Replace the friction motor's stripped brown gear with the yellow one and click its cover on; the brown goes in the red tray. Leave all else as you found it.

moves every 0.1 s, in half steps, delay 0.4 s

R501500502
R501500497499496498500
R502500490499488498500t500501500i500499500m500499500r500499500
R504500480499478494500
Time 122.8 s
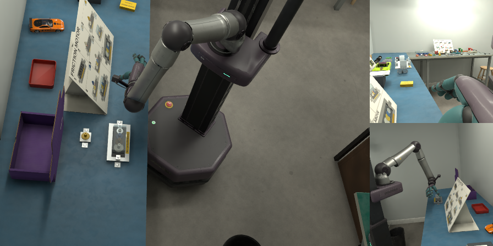C559 R519891527462568562552460575096t515488623i521606624m504606625r487607622l472604602e552787490

R507500472498468492500l500499500
R506502466499462489500m500499500
R506502462499458489500t500502501i500498501m500497500r500498500l500498501
R505502460498456487500t500501501i500499501m500499500r500499500l500498501
R507502459498454487500t500502501i500498501m500498500r500498500l501497502
R505502460498454487500t500501500i500499500m500499500l500499501
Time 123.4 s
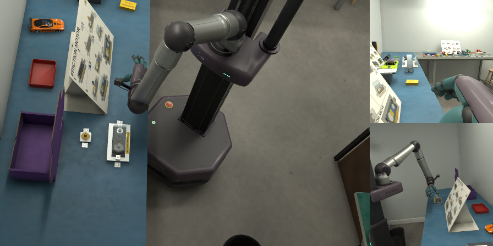C559 R519891523456570557540459582096t515489623i521604624m504606625r487606622l472603603e556786488

R506502462498454487500l500499501
R505502460498454487500l500501500
R505502460498454487500t500501500m500499500r500499500
R505502460498454487500i500503499
R503502461498454487500t500501501i500504499m500499500l500501500
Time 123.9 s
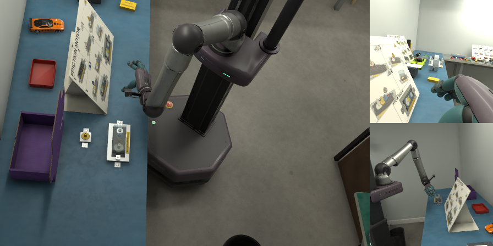C559 R520892514447575541509457590096t515490624i521601626m504603625r488603622l472601604e562782484

R503502461498454487500t500504501
R502502462498454487500t500508502i500501500m500498500r500499500l499500500
R502502462498454487500t500502501i500501500m500499500
R502502462498454487500t500508502i500497501m500497500r500498500
R503502461498454487500t500497499i500502499m500499500
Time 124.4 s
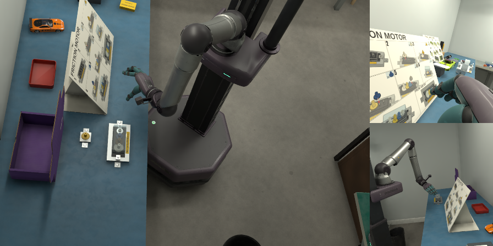C559 R520893505444580522475459588094t515492624i521600626m504602625r488602622l473601604e568778483

R503502459497454488500t500505501i500498501m500497500l500499501
R503502459497454488500t500495498i500500499m500499500r500499500
R502502462498454487500t500503501i501500500m500497500r500499500
R502502462498454487500t500510501i500496501m500496500
R502502462498454487500t500500499i500501500m500499500r500499500l501500500
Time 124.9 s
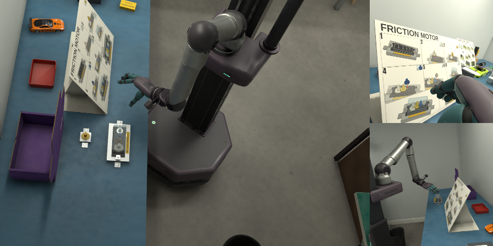C559 R521894495447585503444463575086t515498626i521599626m504600625r488601622l472601604e572774484

R501504460498456487500t500504500i500497500m500499500r500499500
R499502461498456487500t500493499i500503499r500498500
R499502461498454487500t500502500i500498500m500499500
R499502461498454487500t500494499i500502499m500501500l499499500
R501502460498454487500t500498499i500501500m500500501r500499500l499499501
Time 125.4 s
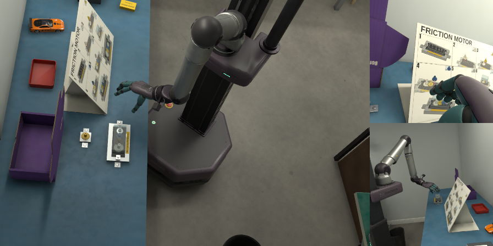C559 R522895486457589486420470552079t515503626i521597627m504596625r488599622l472598605e573771486

R500502458498454486500t500505500i500498500m500497500r500499500
R502502462498456487500t501500500i500499500m500499500
R501502464497460488500t500509501i500494501m500497500
R500500471498466490500t500495499i500500499m500502500
R499500479499476494500
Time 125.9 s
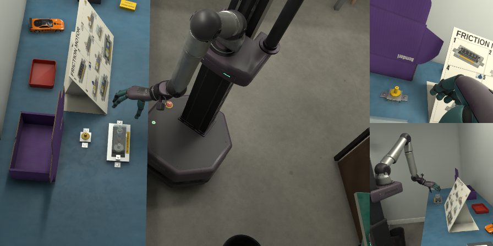C559 R522896476472592474405478524085t515498625i521599626m504596626r488598622l472598606e570768491

R499500489498484496500
hold
hold
hold
hold
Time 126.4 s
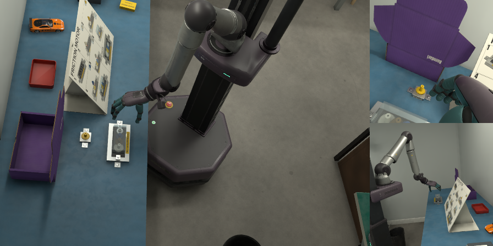C559 R522896469486594468401486499081t515499625i521595626m504596625r488597622l472598606e566766496

hold
R500498500
R501498502
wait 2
R496514495t500501500i500499500r500498500l500498501
R491530486t500509501i500495501m500498500r500494500l500495502
R484550476t500504500i500495500m500495500r500495500l500498501
R482560471t500504500i500495500r500495500l500497501
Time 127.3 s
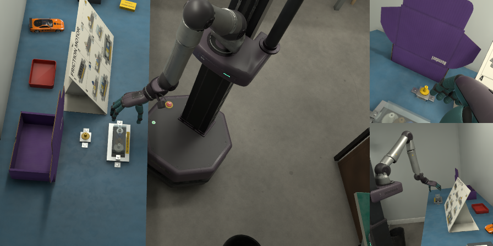C559 R522896469488594467401486497083t515497624i521596625m504596625r488597622l472598606e565766497

R483560473t500501500m500495500l501498501
R489556477t500509500i500497500m500498500l501497501
R493554481t500502500i500499500m500498500
R497554484t500506500i500495500m500498500r500499500
R499552485t500497500i500500499m500499500
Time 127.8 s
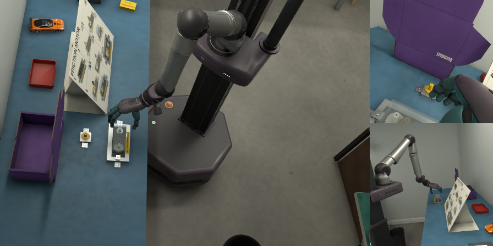C559 R519906464488594467401486497072t515503625i521590625m504591625r488591622l472593608e561775492

R500548487i500501500
R500534491
hold
hold
Rt500503500i500494500m500494500r500494500l500494501
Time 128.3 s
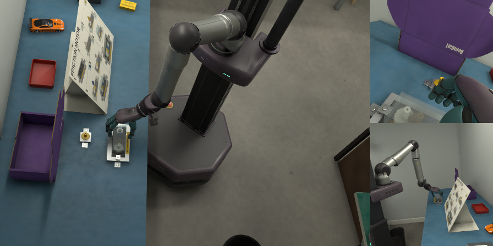C559 R518918460488594467401486497068t515506625i521588625m504589625r488589622l473591608e557786486

Rt500509500i500488500m500488500r500488500l500486501
Ri500488500m500488500r500488500l500486501
Rt500509500i500488500m500488500r500488500l500489500
Rt500509500i500501500m500500499r500495500l500502500
Rt500506499i500497499m500498499r500499500l500501500
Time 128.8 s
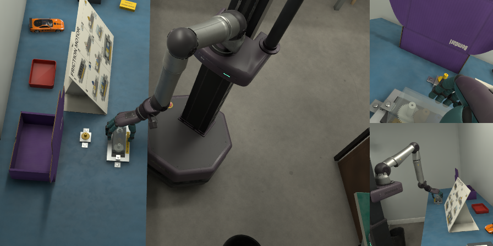C559 R518919459488594467401486497061t515508625i521584625m504584626r488584622l473585609e557789485

Rt502525495i500488498m500494498r500497499l500500499
Rt503539488i499477495m500487497r500494499l500499500
Rt504543485i499474494m500485496r500493499l500498500
R503498501t504545484i499472493m500483496l500496500
Rm501482496l500497500
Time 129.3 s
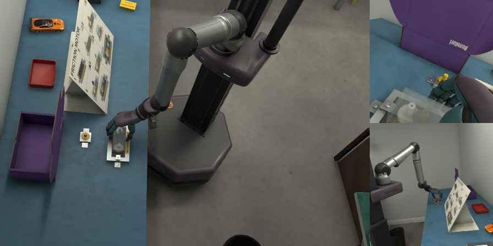C559 R518919459488594467401486497048t515515625i521579625m504578625r488578622l473579609e557789485

R503498501500502500500i500471493r501493499
Rl500497500
hold
Rt503543484i499473493m500484495
R503494501t503542485i498474493
R503484501t503541486i498475494m500485496
R503470501i499475494l500497500
R503456501
R498440496501500497500
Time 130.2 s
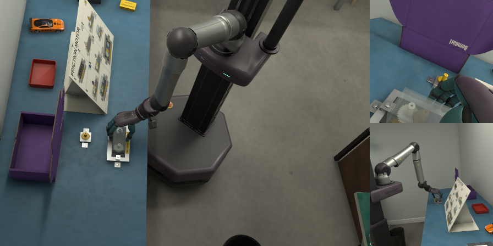C559 R518919459488594467401486497047t516516625i522578626m504577626r488577622l473578609e557789485

R490424489500500496500
R471430467
R448454436
R428480410t500541486l501498500
R416494394
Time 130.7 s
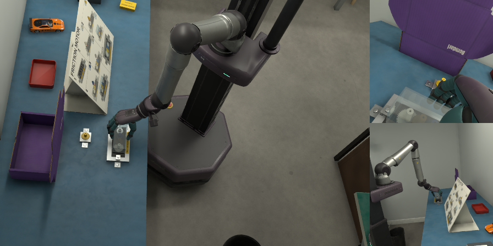C559 R518912459488594467401487497047t517515625i521577625m504576626r488576622l473576609e560780488

R415506392
R418516397
R433538415
R454562440
R476580467
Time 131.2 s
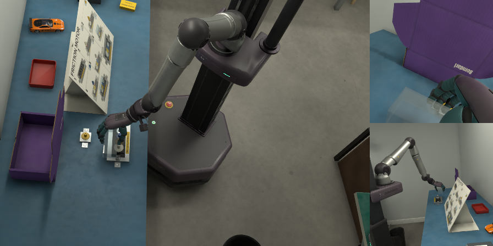C559 R506905444490594467401488497047t516515625i521577625m504576626r488576622l473576609e565781484

R490584487
R496572500
R499550503
R500530504t500541487i499477494
R501512502
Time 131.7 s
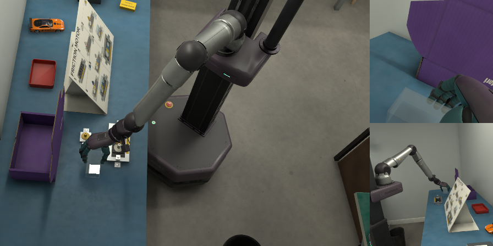C559 R495916429490594467401489497047t516515625i521577625m504576626r488576622l473576609e564797475

hold
hold
R501500502t499532492i500482496m500490497r500496499l500499500
Rt499511498i500494499m500496499r500499500
Rt500499500i500501500m500501500r500501500l500501500
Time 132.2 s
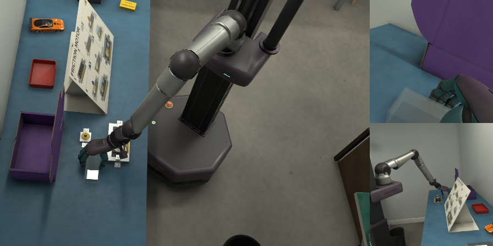C559 R494925429490594467401488497047t516515625i520577625m504576626r488576622l473576609e562803474

Rt500497500i500503500m500503500r500504500l500504500
Rt500496500i500505500m500505500r500506500l501504500
Rt500487499i500516500m500516500r500515500l501513500
Rt499490500i500513500m500512500r500511500l500511500
Rt499494500i500506500m500508500
Rt499501500l499503499
Rm500499500
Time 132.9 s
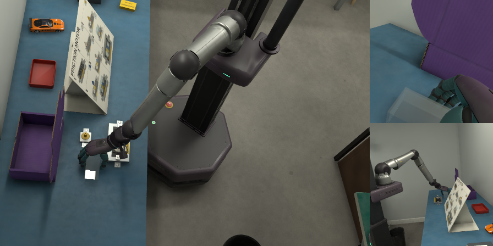C559 R494925429490594467401488497055t516510624i521581625m504580625r488580622l473580609e562804474

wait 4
R501494502
R501476502
R502452504
R503426505
R505410511
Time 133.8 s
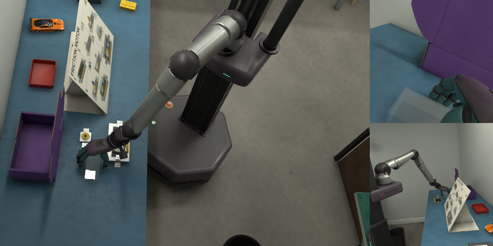C559 R494925429490594467401488497071t515503624i521590625m504590626r488590622l473589609e562803474

R517416532
R529432552
R535456559
R532474553
R523488534
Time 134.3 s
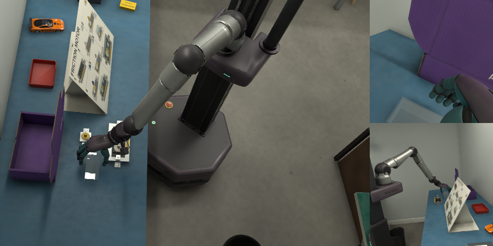C559 R495913429490594467401488497071t515504624i521590625m504590626r488590622l473589609e565791477

R511496519
hold
hold
hold
hold
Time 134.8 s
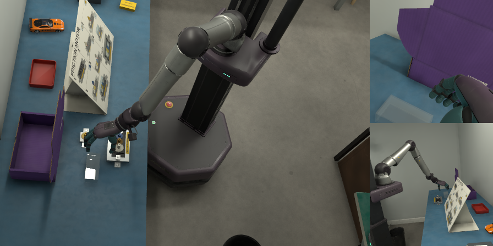C559 R500905439490594467401488497071t515504624i521590625m504590626r488590622l473589609e565782483

Rt501499500i500502500m500495499r500499500
Rt500494500i498508500m501477490r500484497l500496501
Rt500488500i496513499m501462473r501463482l504469498
Rt500486499i495513498m502461459r502454458l507450477
Rm503477460r501467451l505458455
Rr502487464l502481456
Rm500497493r501498484l500499472
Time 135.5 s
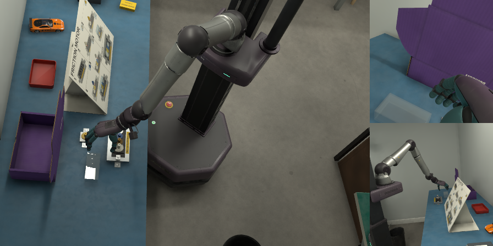C559 R501905439490594467401488497070t515500624i520595626m504575620r488581620l473586610e564782483

Rt500499500m500499497l500501492
Rm500500498r500500498l501500498
Rl500500498
hold
Rl500500498
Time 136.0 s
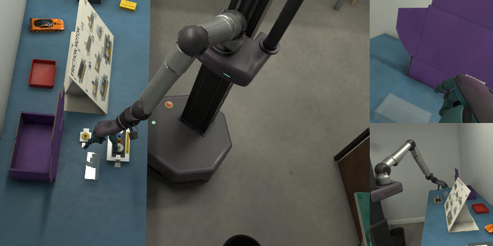C559 R501905439490594467401488497071t515489623i515605624m506543577r490540568l479539563e564782483

Rt500502501i500499501
R503500507
R508500512t500504501i500496501
R512502521499500498500
R515502526501500497500t500505501i500497501
R515504533t500508502i500496501m500500499r500500499l500501499
R517504532t500504500i500501499m500500499
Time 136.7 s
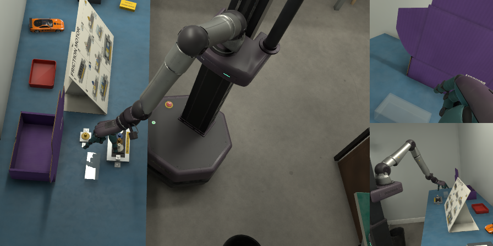C559 R501905440490594467401488497069t515490624i515603625m506544574r490540566l479538560e564782483

R518504533501500497500t500503500i500500499m500499500
R520504533i500499499m500500501
R518504533t500502499i500497499
R518504533t500503500i500495500r500500501
R517504532499500498500t500503500i500495500
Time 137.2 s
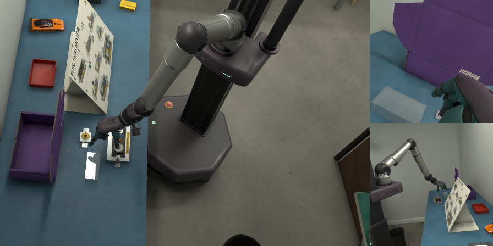C559 R504906445491594468401489497057t515498625i515596626m506544574r490540566l478539559e562780486

R518504533t500505500i500494500
R520504533501500497500
R518504533501500497500t500508500i500495500
R518504533t500504500i500494500
R518504533501500497500t500508500
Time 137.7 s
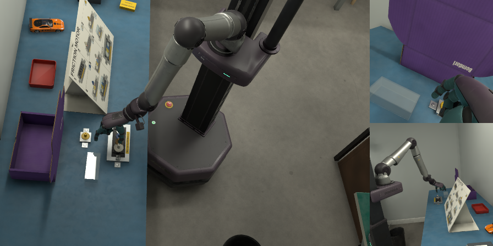C559 R508907451492594468400491497052t515501625i516591625m506544575r490540566l478539559e560779489

R520504533t500503500i500495500
R519504531t500507500i500495500
R520504533501500497500t500503500i500495500
R517504532t500507500i500495500
R517504532t500508500i500495500
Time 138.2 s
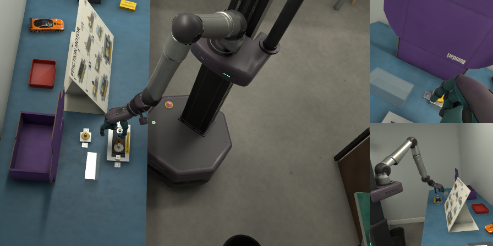C559 R511908458493595468400492497038t515510625i516583625m506544575r490540566l478539559e558777492

R516506530499500498500i499495500
R516506528t500504500i499495500
R514508524501500497500t500504500i500495500
R513512523t500504500i500495500
R512514521t500505500i500495500
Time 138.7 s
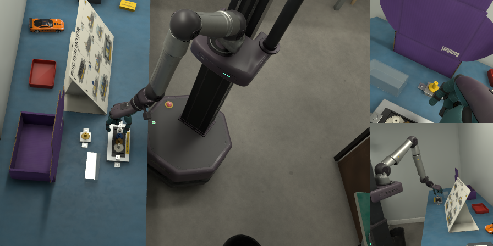C559 R515909464495595469400493497026t515518625i516575625m506544575r490540566l478539559e556777495

R510514515t500505500i500495500
R505514511t500505500i500495500
Rt500509498i501491498m500500499r500500499
Rt500503500i500498500
Rt500510497i501490497m500500498r500500498l501500499
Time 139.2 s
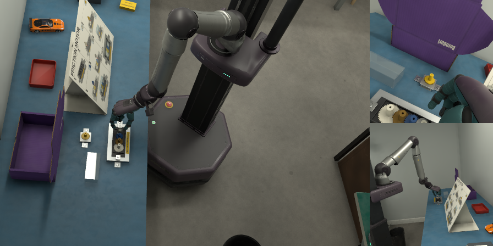C559 R518912469496595469400495497015t515525625i515568625m506544575r490540566l478539559e554778496

Rt499497501i499503501m500500501r500500501l501500500
Rt499497501m500500501r500500501
Rt500495501m500500501r500500501
R499504498
R499516494
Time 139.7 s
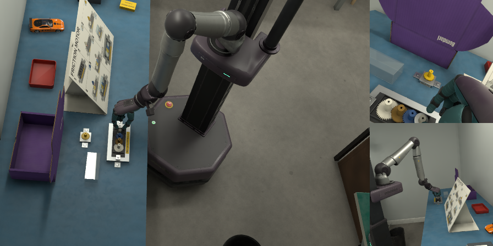C559 R518913470496595469400495497002t515534623i516559624m506544573r490540565l479539559e553780496

R498524492
R499524494
R501516497
R500508500
hold
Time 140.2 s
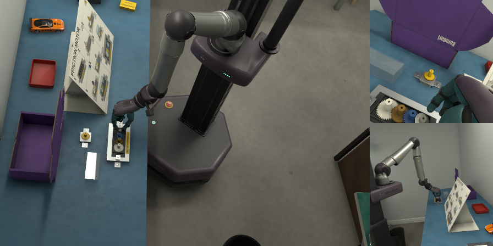C559 R518915469496595469400495497009t515530624i515564625m506544575r490540566l479539559e553782495

hold
Ri501495500
hold
Rt500502500i500498500
Rt500506499i500495498m500500498r500500498l500500499
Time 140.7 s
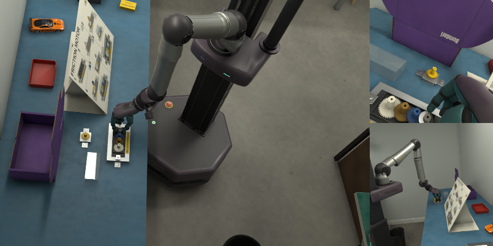C559 R518918468496595469400495497009t515529624i515564625m506544575r490540566l479539559e552784494

Rt500508498i500494497m500500497r500500497l500500497
Rt500509498i501493497m500500497
Ri501495499m500500497r500500497
Rt500506499i501495499m500500497r500500497l500500498
Rt500507498i501494498m500500497l500501498
Ri501493498m500500497r500500497l501501498
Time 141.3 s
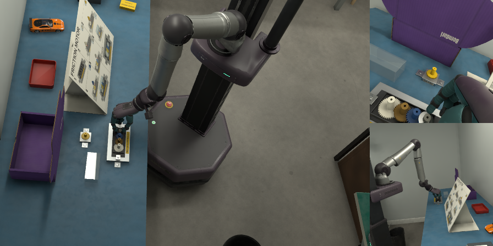C559 R518917468496595469400495497005t515532624i516559624m506544572r490540564l479539557e552784494

R500500500t500508498i501492498m500500497r500500497l501501498
R500480500t500510498i501490497m500500497l500501498
R501458497t501511497i502488496m500500497r500501498l500500498
R504446476t501511497m500500497l500501498
R506448448498498501500t501510497i502490497r500501498
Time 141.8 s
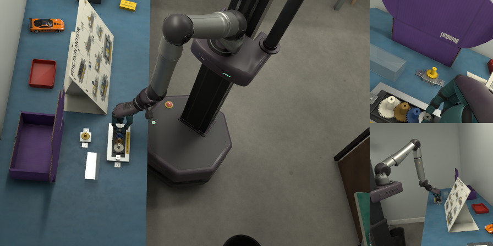C559 R518917468496595469400495497002t516535623i516559625m507544568r490540560l479540554e552784494

R510466413500496500500t500506498m500501498r499501499l500501499
R512480386500494500500t500506498i500495498r499501499
R513492388500494500500t499498502i499503502m499499511r500499509l500497508
R510496424
Rt500500502i500502502
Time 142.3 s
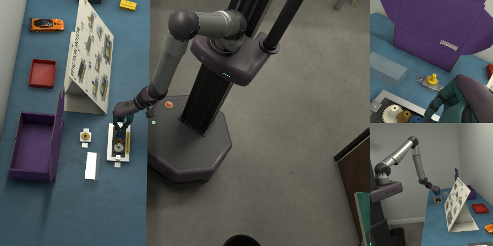C559 R518910463496595469400495497000t516540622i517552623m507544564r490541557l479542551e559776493

Rt500503501i500498501
Rt500504500i500497500
Rt500502500i500497500
R500500509t500504499i500497499
R498502534500502500500t500500499i500500499
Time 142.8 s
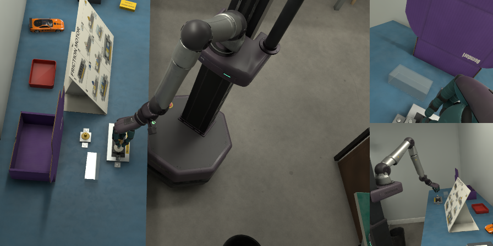C559 R520908447497595469400495494000t515539624i517555625m506543574r490540566l478539559e566777485

R497504563t500496499i499503499
R495506597500504500500t500489500i499510500
R494510614500504500500t500493500i499507500
R495520602t500492500i499508500
R497526577497504499500t500496500
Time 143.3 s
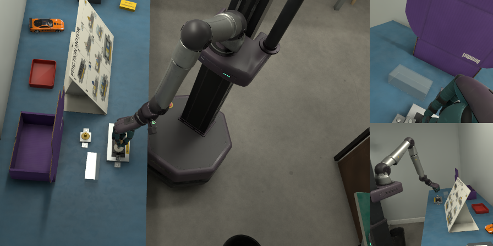C559 R520909449497595469400495494000t515541624i516554625m506543575r490540566l478539559e564777487

R499522545
hold
R502502508500500500500
hold
hold
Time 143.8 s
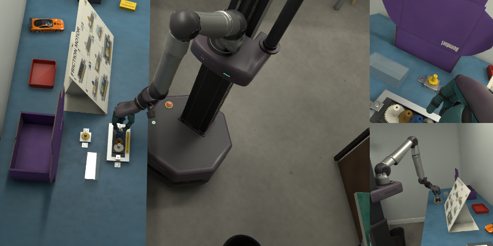C559 R519912468496595469400495497008t515530624i515563625m506544575r490540566l478539559e554779495

R501500502
R496510497
R495522494
R495524494
R498518496
hold
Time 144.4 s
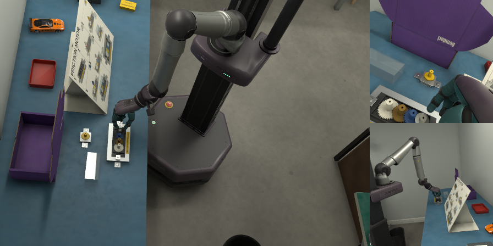C559 R519913470496595469400495497009t515530624i515563625m506544575r490540566l478539559e553780496

hold
hold
Rt500505500i500497500
hold
Rt500505500
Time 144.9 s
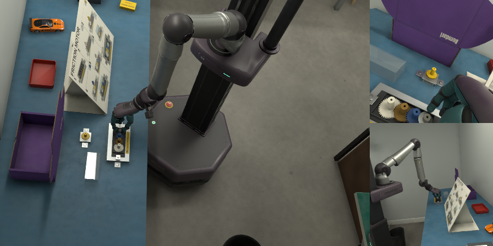C559 R518917468496595469400495497009t515530624i515563625m506544575r490540566l478539559e552783494

Rt500505500i500497500
Ri500497501
Rt500505500i500497501
Rt500502499i500499499
Rt501506497i501494497m500500498r500500499l501501499
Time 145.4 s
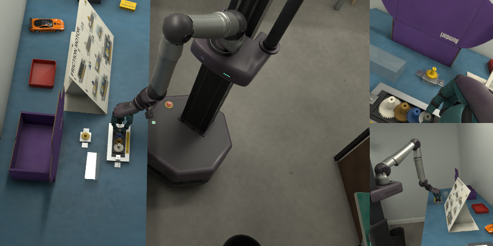C559 R518917468496595469400495497002t515534624i516560625m506543575r490540566l478539559e552783494

Rt501510496i502491496m501500497r500500497l501501497
Rt501509497i501493497
Rt500505499i500496499m500500497r500500497
Rt500503499i500498499m500500497r500500497l500500498
Rm500500497
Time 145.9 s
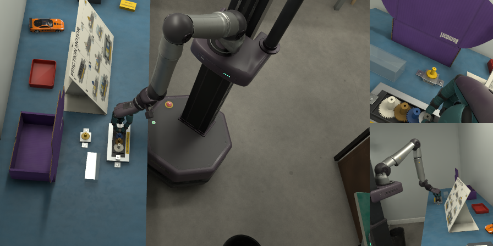C559 R518917468496595469400495497000t515536624i516559625m506544573r490540565l479539558e552783494

Rm500500497r500501498l500501498
hold
hold
R500474500t501506499i501495499m500500499
R500452496i501494499m500500498r499501499l500500499
R504444471500498500500r499501498
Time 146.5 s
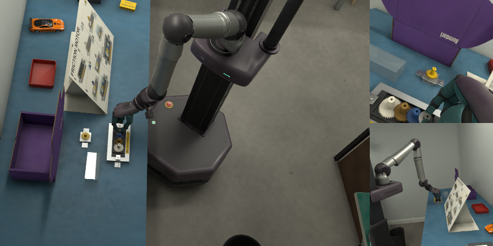C559 R518917468496595469400495497001t515536624i516559625m506544568r490541560l479541554e552783494

R507454441t500507498m500501498
R511470406500496500500i501494498r500501498l500500499
R513484383500494500500m500500499
R514492371500494500500m500500499
R514498367500494500500
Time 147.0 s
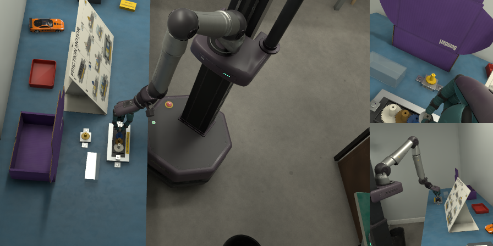C559 R518910465496595469400495497000t515536624i516559625m507544566r490542559l478541553e557776494

R515498364500494500500
R514500367501492502500
R514506371t501507498i501493498
R514518385498494501500m500500499r500500499l500501499
R511540415t501508498i501492498
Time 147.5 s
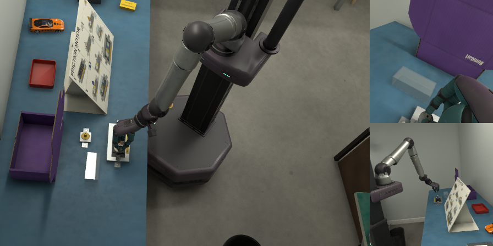C559 R520908439498595469400495493000t515537624i516559625m507545565r490542558l478541553e571779481

R505560449t500510497i501491497
R500574478t500511497i501490497m500500499r500501499
R501574493t501511496i502489496
R500558500
R499540503
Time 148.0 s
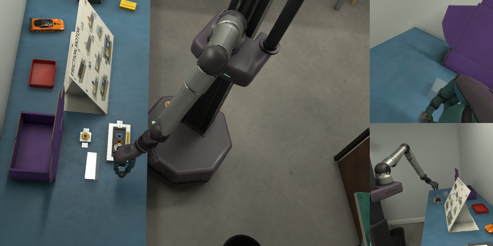C559 R523914417498595469401495489000t515537624i516558625m507545564r490542557l478542552e582790468

R499520503l501500499
hold
hold
hold
hold
